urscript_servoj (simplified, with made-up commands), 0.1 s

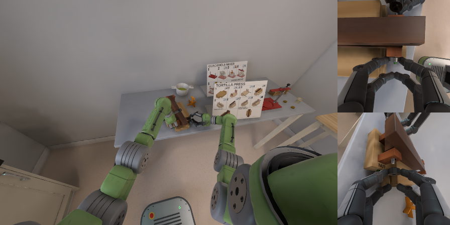R joints 37 3 51 32 95 -100 -39, 609 -312 65, 60 67 -44, 55 6 83, 23, tips 18 -19 147, 18 20 147, -18 14 145, -18 -13 145. L joints -30 27 51 17 41 -96 65, 587 -160 68, 11 -30 -95, -99 -12 -7, 18, tips 18 17 146, 18 -17 146, -18 -4 142, -18 7 142. Torso joints 738. Base. Camera 112 -20 734, 66 -15 -74, -22 -98 0
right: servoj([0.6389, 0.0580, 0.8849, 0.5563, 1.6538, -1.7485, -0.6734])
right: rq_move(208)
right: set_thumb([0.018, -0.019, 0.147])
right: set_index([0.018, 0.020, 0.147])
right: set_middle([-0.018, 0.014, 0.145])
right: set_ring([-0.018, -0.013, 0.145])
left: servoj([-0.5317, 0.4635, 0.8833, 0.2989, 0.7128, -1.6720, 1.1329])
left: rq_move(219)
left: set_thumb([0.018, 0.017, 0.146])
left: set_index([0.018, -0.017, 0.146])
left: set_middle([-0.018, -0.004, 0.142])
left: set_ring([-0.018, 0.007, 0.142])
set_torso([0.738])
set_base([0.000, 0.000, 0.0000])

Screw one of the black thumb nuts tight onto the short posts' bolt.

right: servoj([0.6304, 0.0406, 0.9095, 0.5385, 1.6516, -1.7388, -0.6734])
right: rq_move(238)
right: set_thumb([0.018, -0.014, 0.146])
right: set_index([0.017, 0.014, 0.145])
right: set_middle([-0.018, 0.013, 0.145])
right: set_ring([-0.018, -0.012, 0.145])
left: servoj([-0.5314, 0.4636, 0.8608, 0.3349, 0.7198, -1.6891, 1.1437])
left: rq_move(250)
left: set_thumb([0.018, 0.002, 0.140])
left: set_index([0.018, 0.001, 0.138])
left: set_middle([-0.018, 0.003, 0.138])
left: set_ring([-0.018, -0.001, 0.139])
set_base([0.000, 0.000, 0.0003])
